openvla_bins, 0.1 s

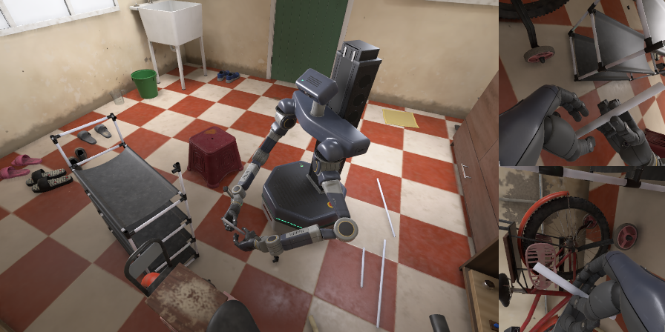R -82 300 1235, 33 38 -87, -71 70 3, 7, tips 15 35 124, 24 57 125, 6 57 125, -10 42 56, -22 42 51. L -47 337 1246, -33 -39 86, 69 -72 -6, 32, tips 15 -23 124, 24 -70 125, 6 -70 125, -10 -40 66, -22 -39 59. Base. Camera 1392, 1 -74 -67

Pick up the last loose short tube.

128 128 128 128 128 128 0 128 128 128 128 128 128 128 128 128 128 128 128 128 128 128 127 127 128 128 128 128 85 128 128 128 128 128 128 128 128 128 128 128 128 128 128 128 128 128 128
